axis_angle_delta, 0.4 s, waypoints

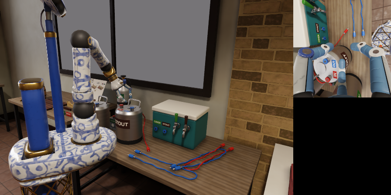R 351 177 386, 46 -20 -86, -87 11 -49, 45, tips 0 -30 147, 26 15 146, -27 15 147. Base. Camera -77 -1044 752, 41 87 -26, 91 -42 1

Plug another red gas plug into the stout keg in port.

position: 2.1 -0.6 -5.9; rotation: -0.36 0.30 0.88 27.5; thumb: 0.0 -0.1 0.0; index: 0.1 0.0 0.0; middle: 0.0 0.0 0.0
base: 0.0 0.0 0.0
